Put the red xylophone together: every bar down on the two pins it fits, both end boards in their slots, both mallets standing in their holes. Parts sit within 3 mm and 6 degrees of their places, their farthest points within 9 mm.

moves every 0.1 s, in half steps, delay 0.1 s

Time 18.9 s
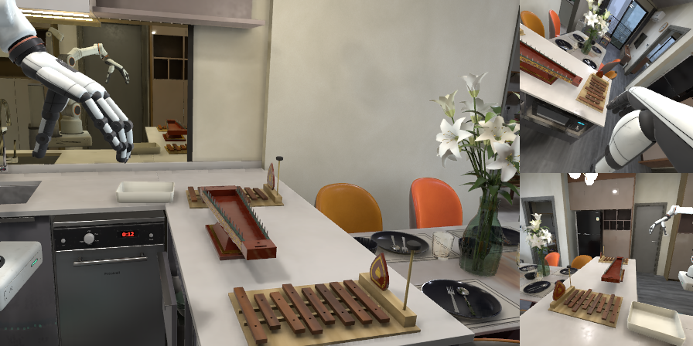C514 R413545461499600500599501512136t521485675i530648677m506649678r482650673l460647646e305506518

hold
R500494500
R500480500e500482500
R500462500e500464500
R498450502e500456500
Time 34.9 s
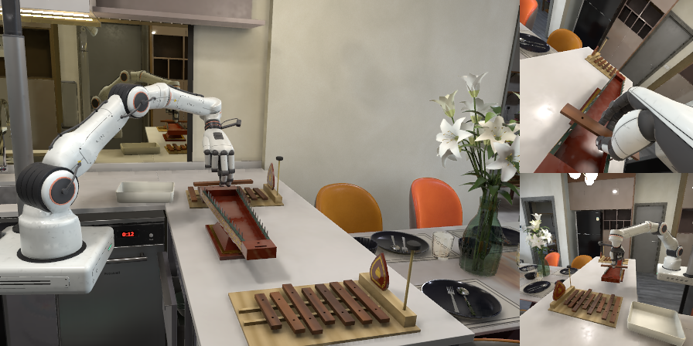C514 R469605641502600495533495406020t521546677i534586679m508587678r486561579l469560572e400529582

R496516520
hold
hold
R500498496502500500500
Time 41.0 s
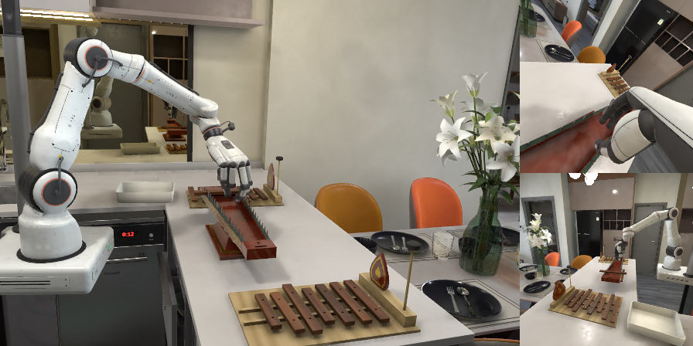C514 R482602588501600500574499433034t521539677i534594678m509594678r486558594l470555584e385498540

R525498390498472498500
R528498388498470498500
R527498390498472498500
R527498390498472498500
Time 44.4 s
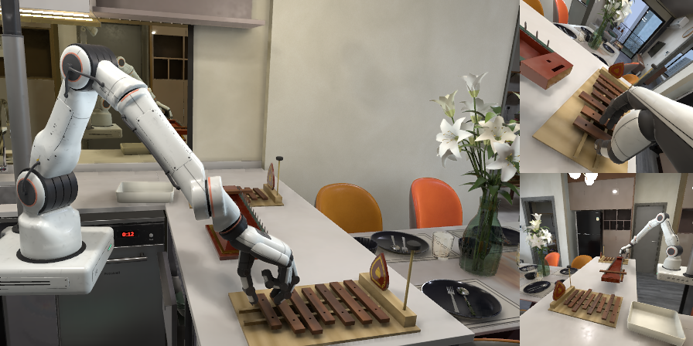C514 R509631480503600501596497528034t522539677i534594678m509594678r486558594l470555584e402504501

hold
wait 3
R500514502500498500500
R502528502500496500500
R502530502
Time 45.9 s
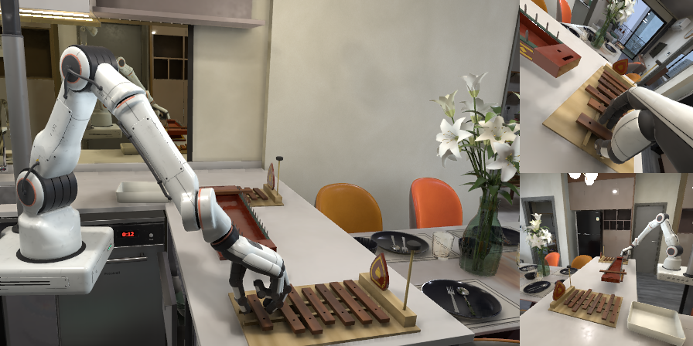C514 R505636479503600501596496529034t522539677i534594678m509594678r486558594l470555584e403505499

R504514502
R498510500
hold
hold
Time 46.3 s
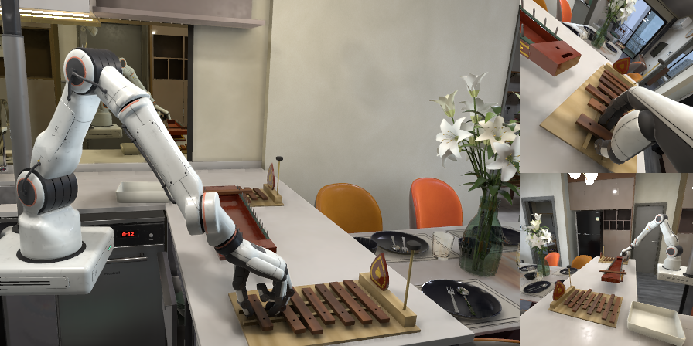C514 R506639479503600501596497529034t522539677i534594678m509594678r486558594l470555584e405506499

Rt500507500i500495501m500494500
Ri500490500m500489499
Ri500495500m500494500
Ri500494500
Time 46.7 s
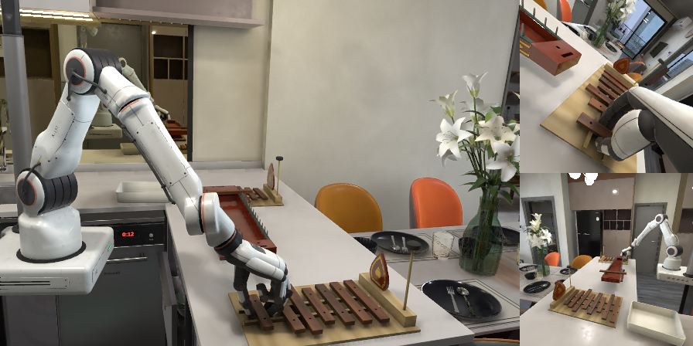C514 R506639479503600501596497529022t522544677i534588678m509587678r486558594l470555584e405506499

Rt501512496i499496498m500497498r500500498l500500499
Rt502522493i498491497m500491496r500500496l500500496
R498488502500496500500t502526491i498489496m500489495r500500496l501501496
R500468502500490500500i498487496r500500496l501501496
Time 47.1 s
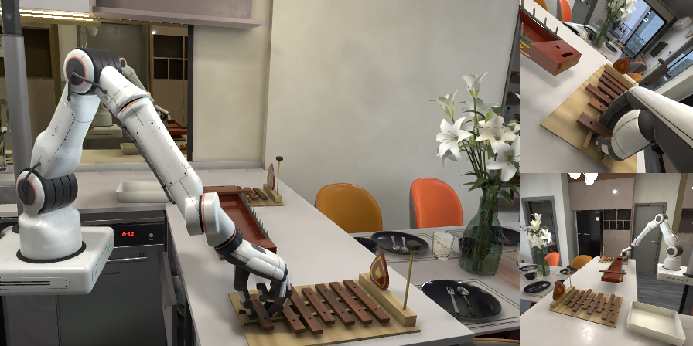C514 R506639479503600501595497530020t522546676i534587678m509587678r486557591l470556582e405506499

R499444506500482500500t502525492m499488495r500500496l501501496
R497426512500472500500r500500496
R494422517500466502500r500501496l500501497
R494426523500464502500r499501496l500501497
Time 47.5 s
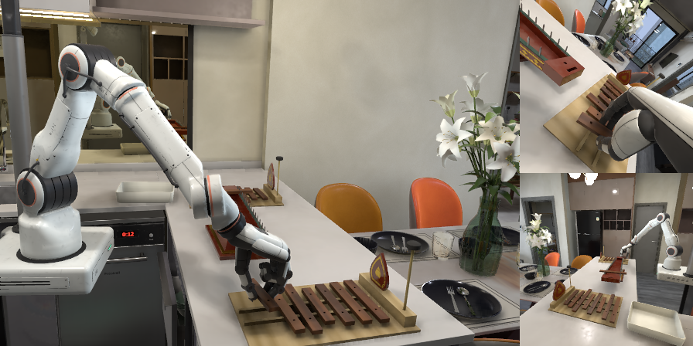C514 R506626481503600501589497545019t521546676i534587678m509587678r486557586l470557577e402504500

R495436530502466502500
R494442536502464502500t502523492i498488496r499501496l500501497
R494450540502464502500
R493456546502464502500
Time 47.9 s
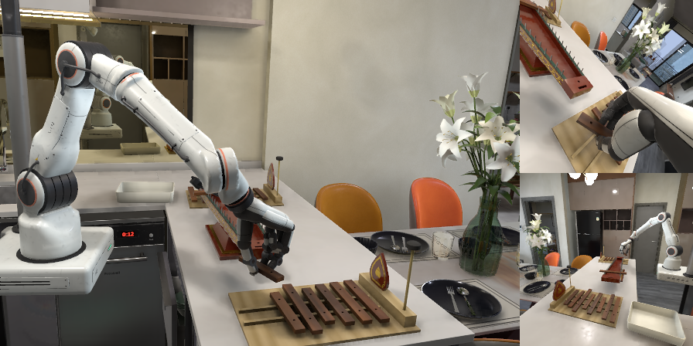C514 R505615487503600501577497564019t521546676i534587678m509587678r486558582l469558574e400502502

R493462550502464502500m499489495r500502498l500501499
R493468552502464502500
R492474556502464502500
R492478557502464502500
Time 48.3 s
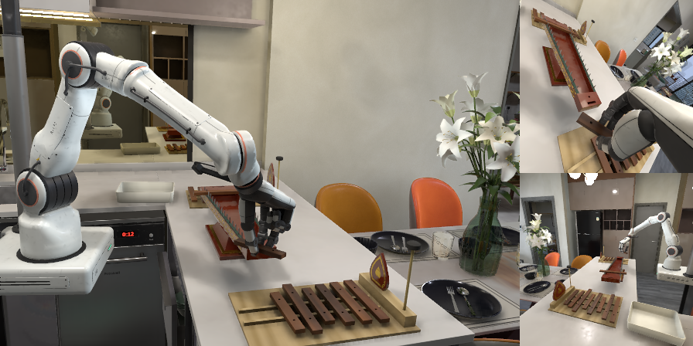C514 R504606498502600501554498584019t521546676i534587678m508587677r486560580l469560572e401503504

R492482561502464502500
R491486563502464502500
R491490565502464502500t503524492m500488495r500501500
R489494567502464500500
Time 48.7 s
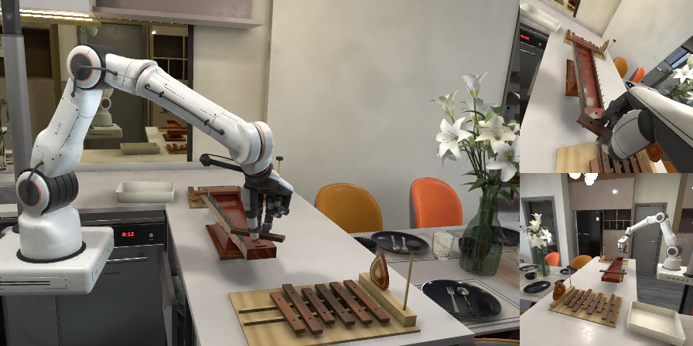C514 R502602511500600502530498595019t521546676i534587678m508587677r486560579l469560572e404504506

R489498569502464500500
R491498571502466502500
R490502573502466502500
R488506573502464500500
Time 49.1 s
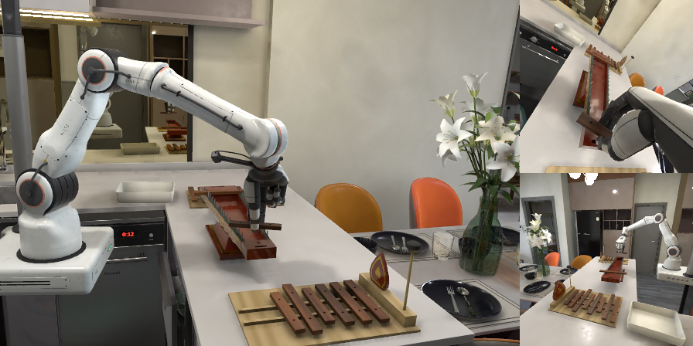C514 R501602526499600502503498600019t522546676i534587678m509587677r486561580l469560572e408505510

R488508573502464500500
R490512573502466500500
R492518561502472502500
R494522542502480500500
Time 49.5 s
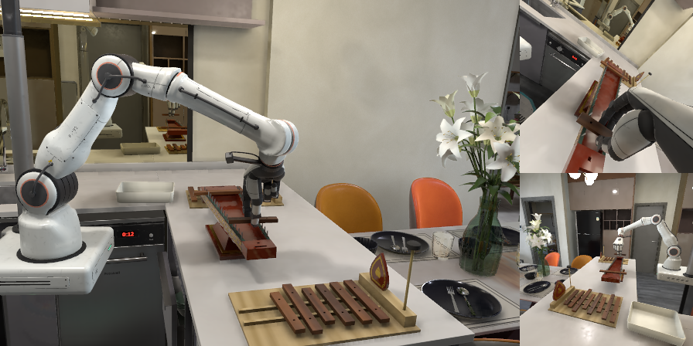C514 R499604540499600502480498598019t522546676i534587678m509587677r486561580l469560572e413508516

R494518521502490500500
R495508508502496500500
hold
hold
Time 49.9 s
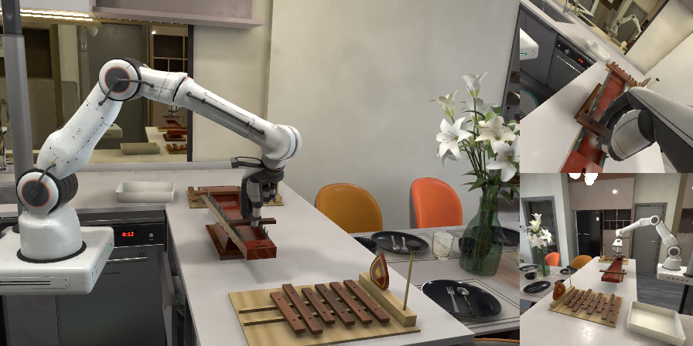C514 R498608546498600503470497595019t522546676i534587678m509587677r486561580l469560572e416510518

hold
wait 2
R498498496
hold
hold
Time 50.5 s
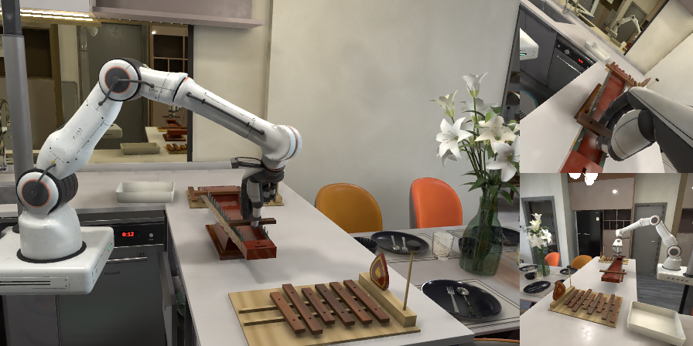C514 R498608546498600503470497595019t522546676i534587678m509587677r486561580l469560572e417510518

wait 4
R498500500
R498504502498502500500
R498508502
R498508502
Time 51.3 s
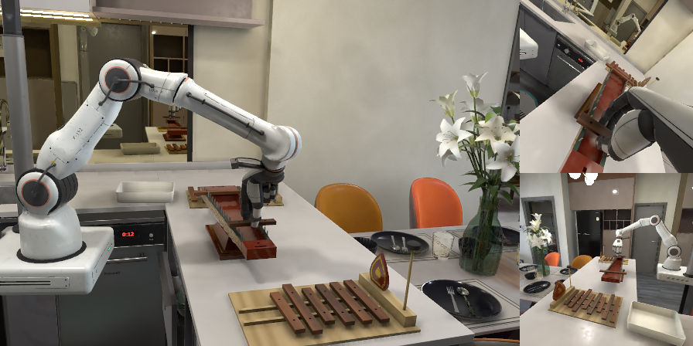C514 R498609546498600502471497596019t522546676i534587678m509587677r486561580l469560572e417510518

R498510500500500498500
R498510500
R498508500
R498508500
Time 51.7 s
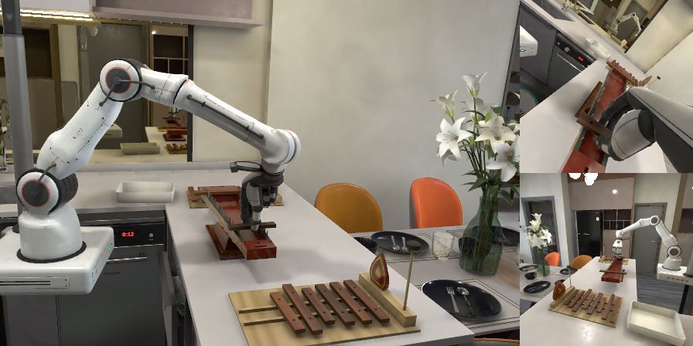C514 R498611546499600502471498596019t522546676i534587678m509587677r486561580l469560572e417510518

R498510498
R498510498
R498510500
R498510500
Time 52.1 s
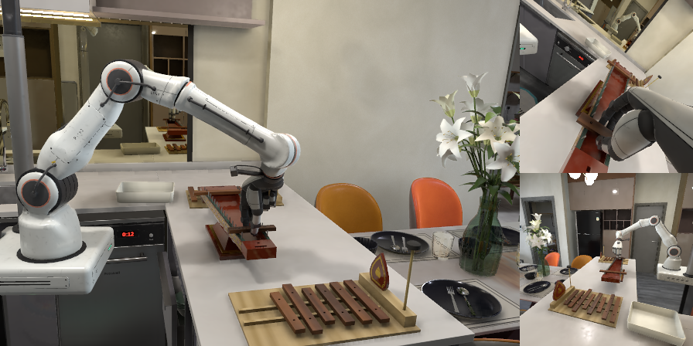C514 R499614546499600502471498596019t522546676i534587678m509587677r486561580l469560572e418511518

R498508500
hold
hold
hold
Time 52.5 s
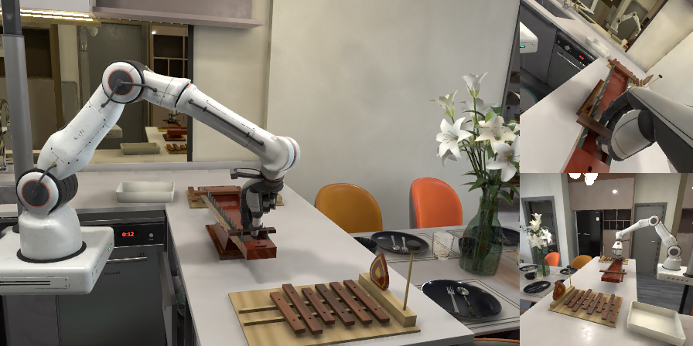C514 R499615546499600502471498596019t522546676i534587678m509587677r486561580l469560572e418512518

Rt501512497i499494498m499494498
Rt501500500i500499500m500499500
Rt500499500i500501500m500501500
Rt500499500i500502500m500502500
Rt500499500i500502500m500503500
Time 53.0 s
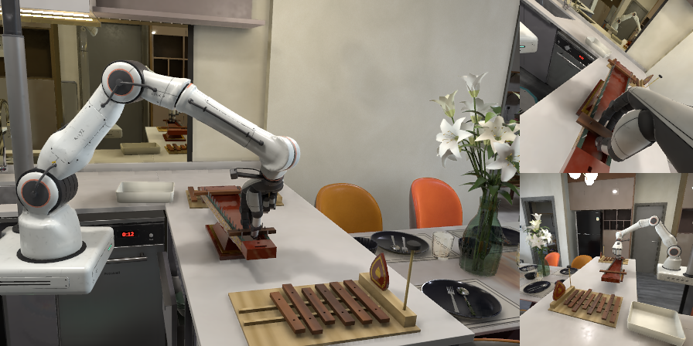C514 R499615546499600502471498596022t522544677i534588678m509588678r486561580l469560572e418511518

Rt500498500i500503500m500503500
Rt500495500i500505500m500505500r500499502l501497503
Rr500497509l500498504
Rr500499507l501497508
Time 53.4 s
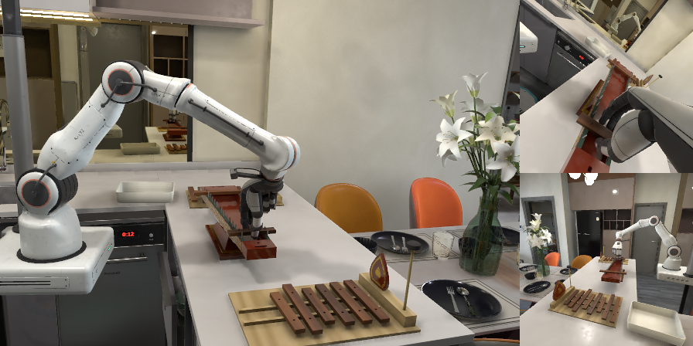C514 R499615546499600502471498596031t522540677i534593678m509593678r486560581l469558574e418511518

Rt499499500r500499504l500500505
R498490498500504500500r500500503l501500503
R498474498500510500500l501500502
R499456494500520500500r500500503l501500502
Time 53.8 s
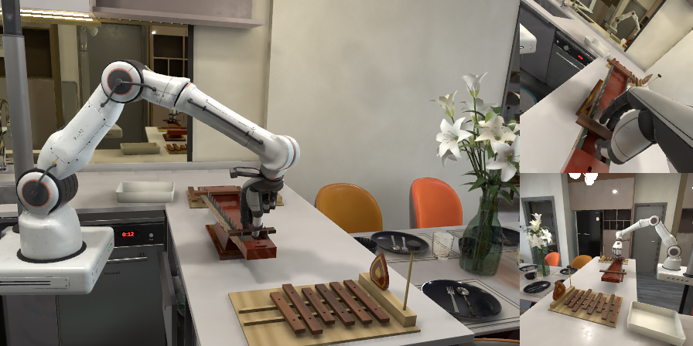C514 R499614546499600502473498596034t521539677i534594678m509594678r486558588l469557580e418511518

R501444488500530500500r500500503l500500502
R502444482500536500500r500500503l500500502
R505452474500538500500
R507464469500538498500r500499502l501499502
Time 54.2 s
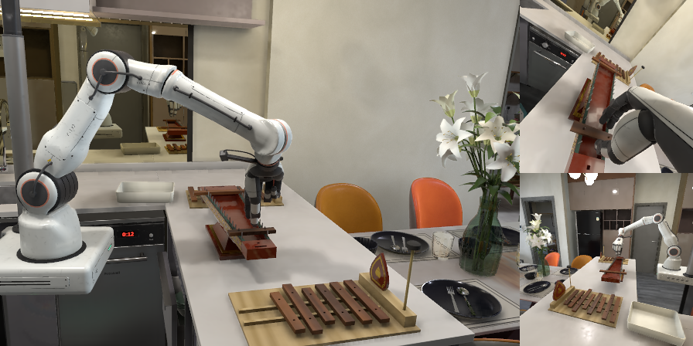C514 R499603544499600502496498600034t521538677i534594678m509594678r486558592l469556583e410506517

R510474463500536498500
R512484457500536498500
R513492451500538500500
R513502449500538500500
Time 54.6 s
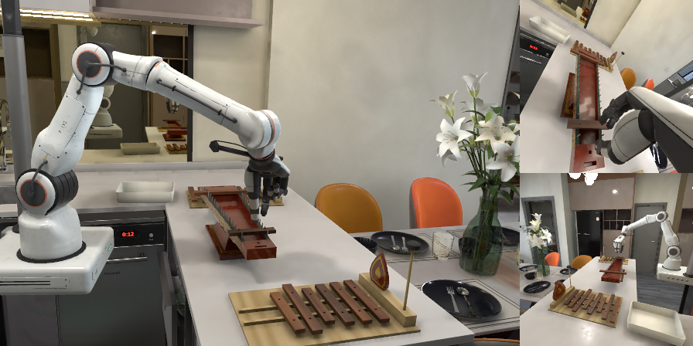C514 R502599535500600502524498597034t521538677i534594678m509594678r486557593l470555584e403502514

R516508443498536498500
R516516439498536498500
R519524436498538498500
R519530432498536498500
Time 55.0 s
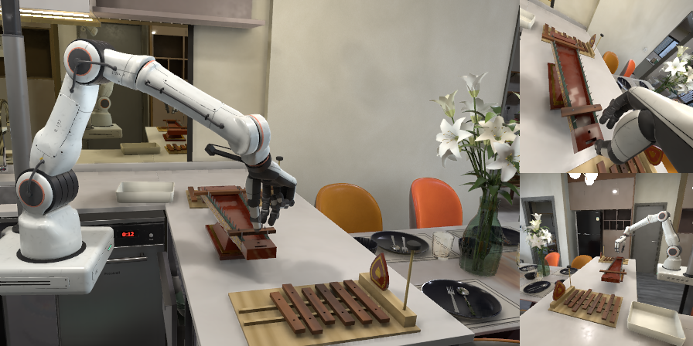C514 R506601524500600502547498588034t521538677i534594678m509594678r486557593l470555584e400501512

R521536430498536498500
R522542426500538498500
R522548424500538498500
R522550420498536498500
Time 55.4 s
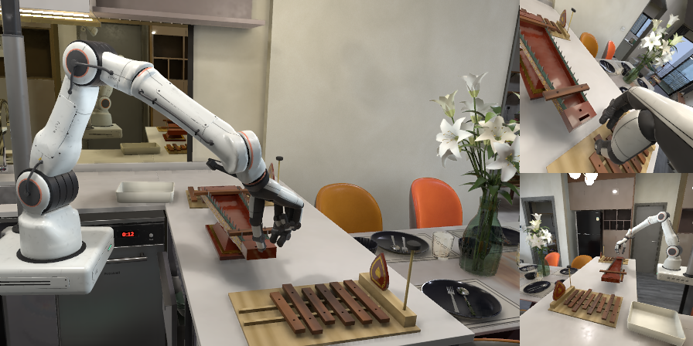C514 R511610507501600503573498569034t521538677i534594678m509594678r486557594l470555584e401502508

R524552420498536498500
R524556420498538498500
R524558424496536498500
R519556436496530498500
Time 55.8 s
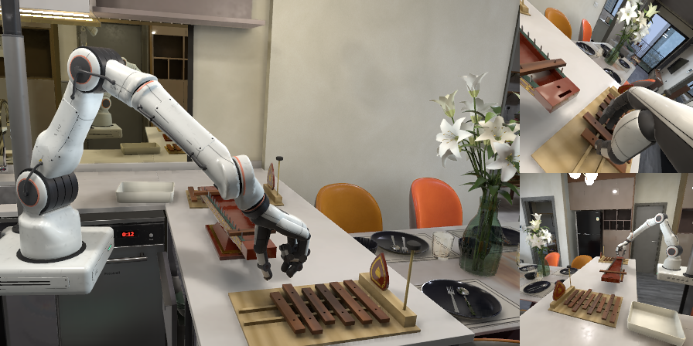C514 R516620492501600503587498549034t521538677i534594678m509594678r486557594l470555584e405505503

R512548457498520496500
R504532476498512496500
R501514492496504498500
hold
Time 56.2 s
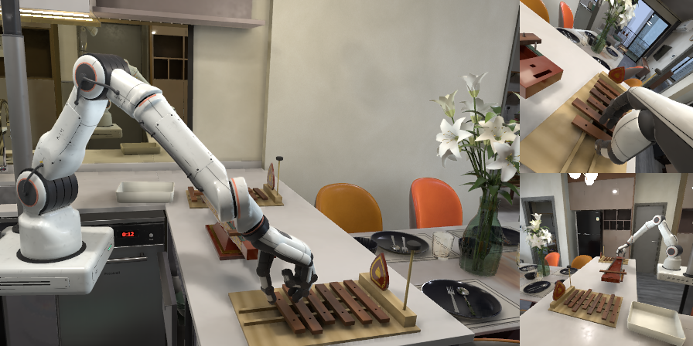C514 R519630482502600503594497533034t521538677i534594678m509594678r486557594l470555584e410509499

hold
hold
hold
hold
R498498504
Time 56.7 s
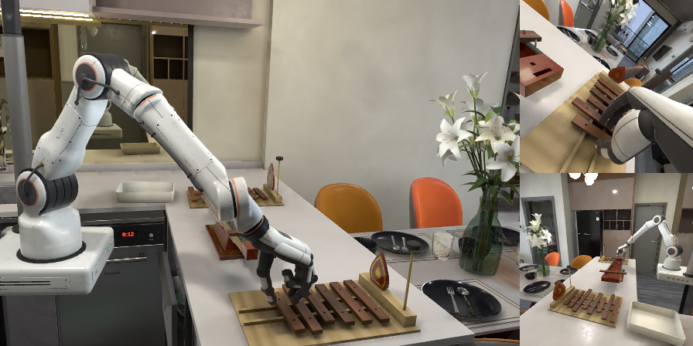C514 R519631481503600501594497534034t521538677i534594678m509594678r486557594l470555584e410509499

hold
hold
hold
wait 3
R498512500
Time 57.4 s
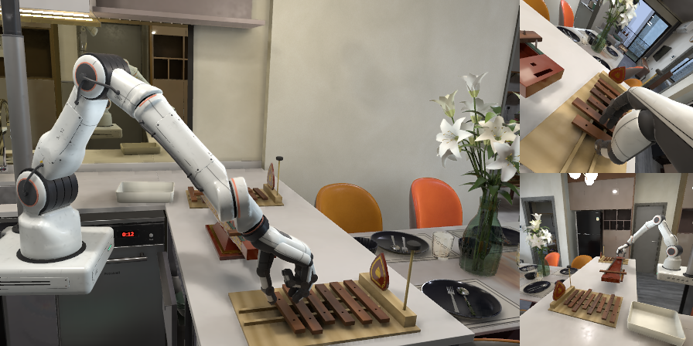C514 R519631482503600501594497534034t521538677i534594678m509594678r486557594l470555584e410509499

R498524500500502500500
R498526500
R496516500
R482508496
